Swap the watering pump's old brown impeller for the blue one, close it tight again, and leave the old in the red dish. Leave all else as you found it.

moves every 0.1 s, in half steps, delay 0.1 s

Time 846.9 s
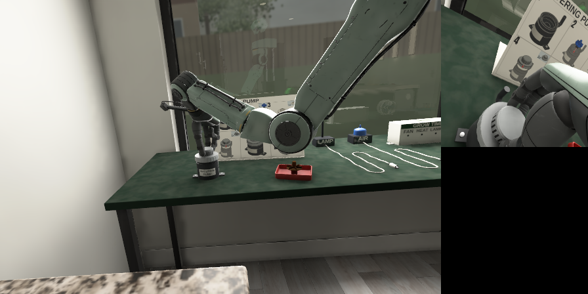C515 R481555458500600500540500592050t515520649i530589650m507588650r487551567e541529388

R497500500500434500500t502500500i500501500m500500499
R500498500500420500500t502498500i500503500m500502500
R501498501500418500500t502495500i500506500m500506500r500499504
R500500500500420503500t502495500i500506500m501508500r500498506
R500502500500422503500t502498500i500503500m501504500r500499507
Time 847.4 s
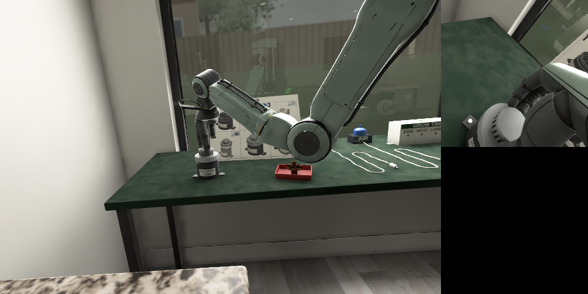C515 R480554458501600500483501599056t517517649i531592650m507591650r487551568e552535385

R501500501499424501500t501501500r500499507
R501500501499426501500t501502500r500499506
R500500500499426501500t500502500
R500502500499424501500r500499502
R500500500499424501500t500501500r500500501
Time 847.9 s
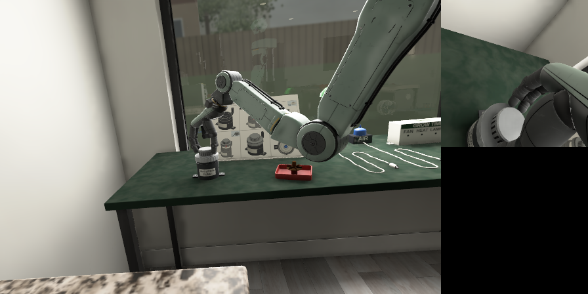C515 R480554458501600500417501556060t519516649i531595650m508596650r487549579e560537389

R501500501499422501500r500500501
R501500501497420500500
R500500500497418500500
R500500500499418499500
R500500500499416499500
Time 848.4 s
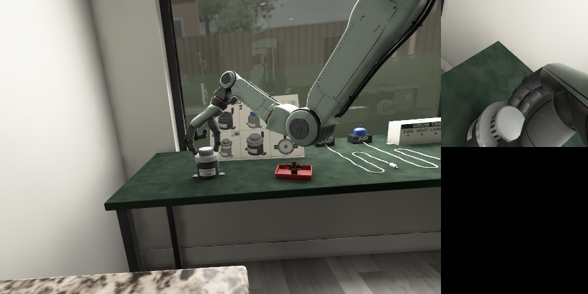C515 R480555458500600501401501483060t519517649i531595650m508596650r487548580e557530402

R500498500497414500500
R500498500497436500500
R500498500497472500500
R501498499
hold
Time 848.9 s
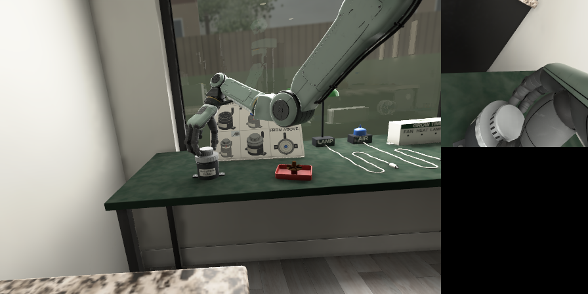C515 R480555458500600500424500435060t519517649i531595650m508596650r487548580e549519415

hold
hold
Rt500502500i500498500m500498500
R500500500501504499500t500505500i500495500m500495500
Ri500495500m500495500
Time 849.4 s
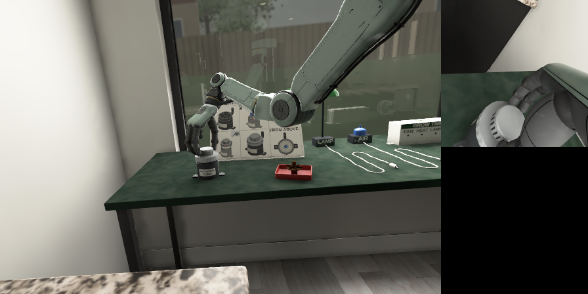C515 R480554458500600500423500436058t519518649i531594650m508594650r487549580e549519415

R500500500500504500500t500505500i500495500m500495500
R500500500500508500500t500499500i500499500m500495500
R500500500500514500500m500495500
R500500500500540500500t501507499i499496499m500497499
R500500500500570500500t503524496i499489498m499491497r500500497
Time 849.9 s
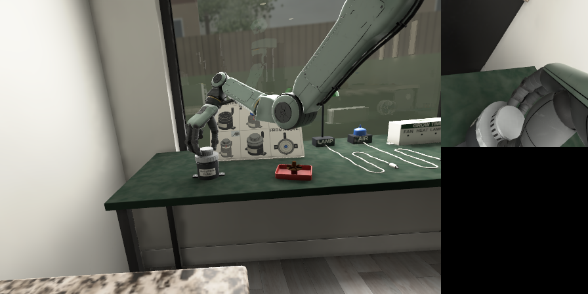C515 R480554458501600500417501445052t519519649i531590650m509588650r487549580e550520414

R501502499500584500500t504538490i498482496m499485494r500500496
R501500499501586501500t505540489i498481496m499483495
R499500499501582501500t505540488i498479495m499482494r500500497
R499500499501580501500r500500497
R496500499501578499500t506540488r500500497
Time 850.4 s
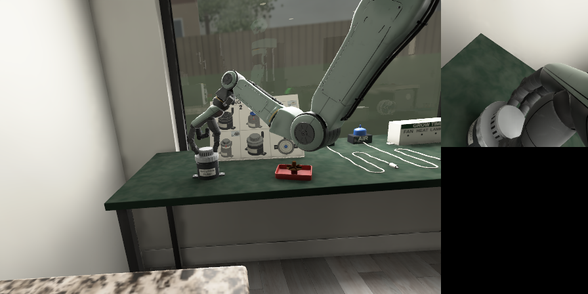C515 R481555458500600499402501519046t517522648i531588650m507587649r487549575e559533399

R496500499501576499500t507540488r500501497
R496500499501576501500r500501497
R496500499501576501500
R496500499501576499500t508540488r500501497
R494500500501578499500
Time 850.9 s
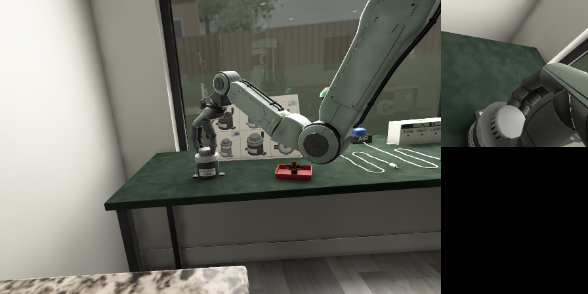C515 R481555458500600499434501575046t516522648i531588650m507586649r487550571e560538387

R494500500501578499500
R494500500501578499500t509540488r500501498
R493500501501580499500
R493500501501582499500
R493500501501576499500
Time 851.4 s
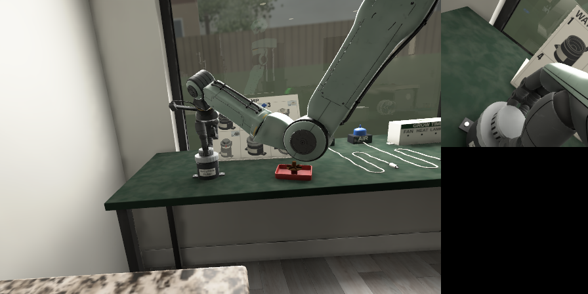C515 R481555458499600499511501599046t516522648i531588650m507586649r487551567e549534385

R493500501501546499500
R493498504499516499500
hold
hold
Rt508529493i498486497m500488496
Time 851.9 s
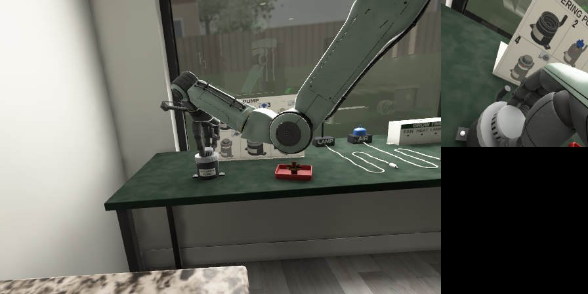C515 R481555458500600499539501592046t516522648i531588650m507587649r487551567e541529387

R494500503500502500500t502509499i499496499m500496499
R494500503500504500500t500499500i500501500m500501500
R494500503500496500500
R494500503500464500500t501500500
R496500501500430500500i500501500m500501500
R500500500500418500500t501498500i500504500m500503500
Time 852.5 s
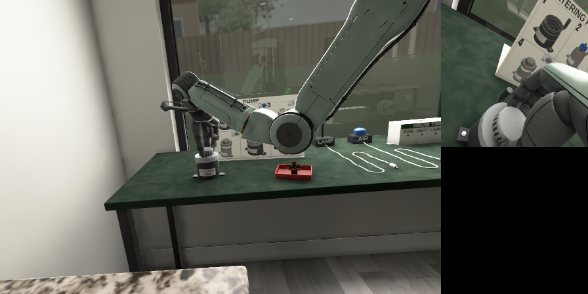C515 R480555458500600499530501595051t515519648i531589650m507589650r487551567e543531387

R503500500500418500500t501495500i500507500m501507500r500499504
R501500501501420501500t503496500r500498506
R500500500500422503500t503499500i500502500m501503500r500499508
R500500500499422501500r500499507
R500500500500424500500t501502500r500499506
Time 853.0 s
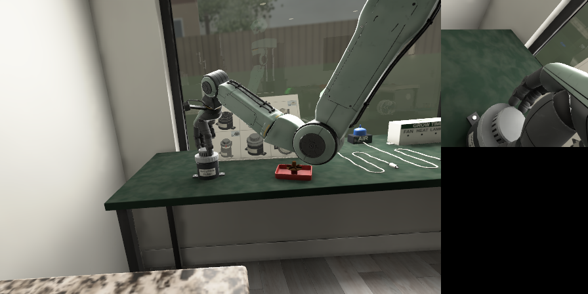C515 R480555458500600500455500589062t519515649i531596650m508596650r487549573e557537385

R500500500499426501500r500499504
R500500500499426501500
R501500501499424501500r500500501
R501502501499422501500
R501500501499420501500
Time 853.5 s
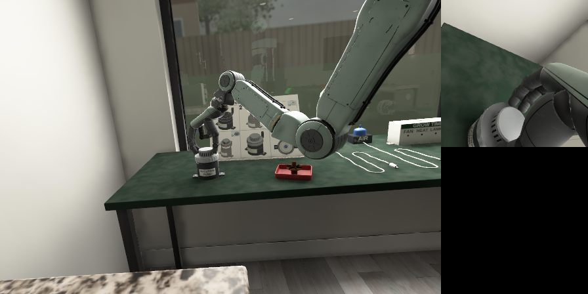C515 R480555458501600500410501544060t519516649i531595650m508595650r487548579e560536393

R500500500499418499500
R500500500499416499500
R500498500497416500500
R501498501497416500500
R500498500499438501500
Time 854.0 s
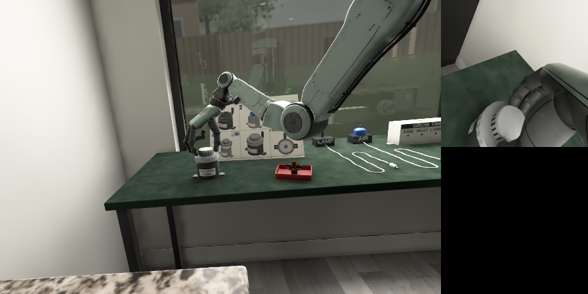C515 R480555458501600501408501461060t519516649i531595650m508595650r487549579e554526409

hold
R501498499499494499500
R500498500
hold
hold
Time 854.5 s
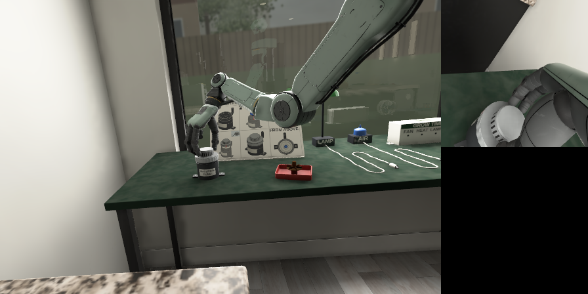C515 R480555458500600500422500437060t519516649i531595650m508595650r487549579e549519414

hold
R500498500500502500500t500503500i500498500m500498500
R500500500500504500500t500505500i500495500m500495500
R500500500500506500500t500505500
R500500500500506500500t500504500i500496500m500495500
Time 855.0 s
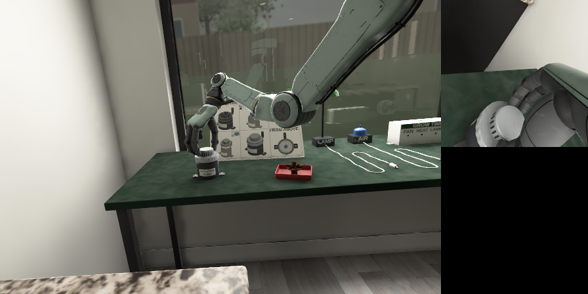C515 R480555458500600500421500438055t520519649i531593650m508593650r487549579e550520414

R500500500500506500500t500499500i500501500m500495500
R501500499500514500500i500501500
R500500500500542500500m500499500
R500502500500572500500t501515498i499493499m500495498r500500499
R501500499500584500500t503530494i498486498m500488496r500500496
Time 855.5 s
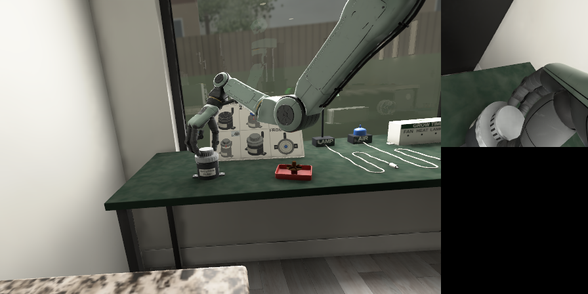C515 R480555458501600500411501453052t519519649i531592650m508588650r487549579e552523411

R503500497500584500500t504540489i498481496m500482494
R500500497501582501500t506538489r500500496
R497498497503580500500t506539489i498481496m499480494r500500497
R497498497501578499500i498481496r500500497
R496498496500576500500r500501497
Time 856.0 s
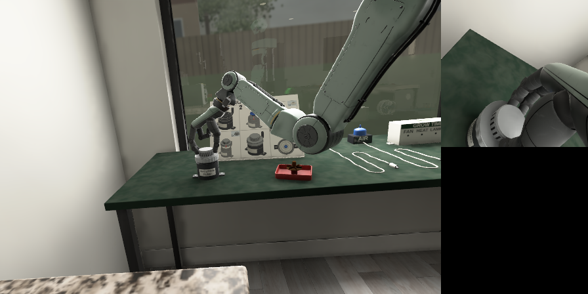C515 R481555459501600499405501530046t517523648i531588649m508586649r487549574e560535395

R496500496501576501500t507540488r500501497
R496500496503576500500
R494500497501576499500m500482494r500501497
R493500499500576500500
R493500499500576500500
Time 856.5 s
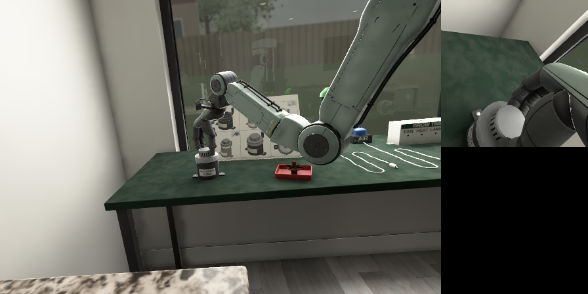C515 R481555458500600499443501582045t517522649i530588650m507586650r487550570e558537386

R493500499501576499500t509541488r500501498
R492500500501580499500
R492500500500582500500
R490498501500566500500
R490498501500534497500
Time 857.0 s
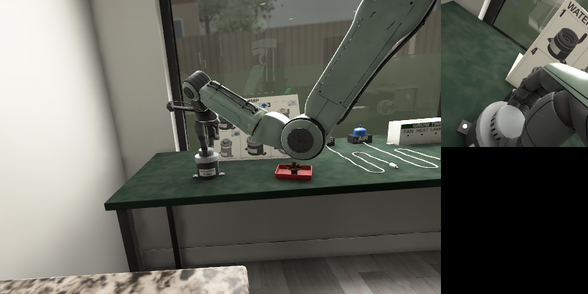C515 R481555458499600500521501598045t516522649i530587650m508586650r487551567e546532386

hold
Rt511540488m499481493
hold
Rt506523495i499490498m500489496
R492498503501502501500t500502500i500499500m501499500
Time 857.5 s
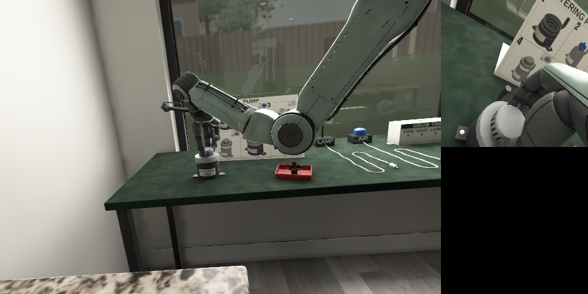C515 R481555458500600500536500593045t517522649i530588650m507586650r487551567e542530387

R492498503501504501500t499500500i501500500m501501500
R492500503500504500500t499500500i500501500
R493500501500486500500t501500500i500501500m500501500
R496500501499448501500t502500500i500502500
R499500501499422501500t502497500i500504500m500504500
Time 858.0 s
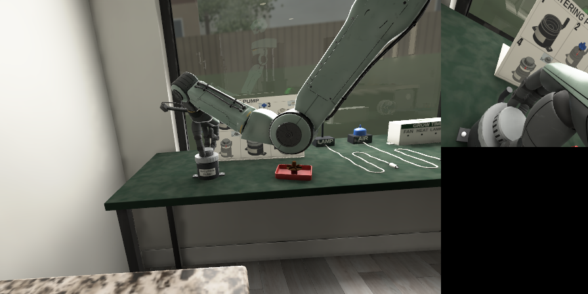C515 R480555458500600500534500594051t514519649i530589650m507589650r487551567e542530387

R501498499500418500500t503495500i500507500m501508500r500498505
R501500499500418500500t504496500m501507499r500497508
R500502500500422500500t503499500i500503500m501503499r500497508
R500502500500424500500t501502500i501500500r500499507
R500500500499424501500t500502500i500499500m500499500r500500505
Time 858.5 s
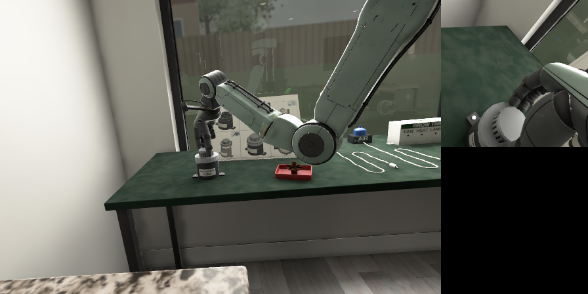C515 R480555458501600500460501592062t519515649i530596650m508596649r487548574e556537385

R501500501499426501500
R501500501500426503500
R500500500499426501500
R501500501497424500500
R501500501499420501500
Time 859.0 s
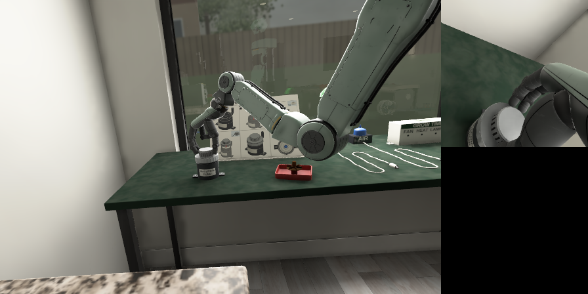C515 R480555458501600501410501543060t519516649i530595650m508595649r487548579e560536392

R501500501499420501500
R500500500497418500500
R500500500499416499500
R501500501499414499500r500500501
R500498500497422500500
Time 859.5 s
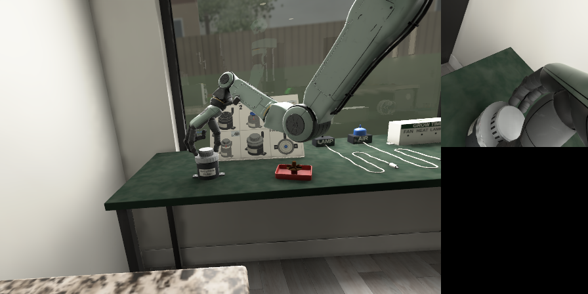C515 R480555458500600501403501475060t519516649i530595650m508595649r487548579e555527407

R500496500497454500500
hold
hold
R501500499
hold
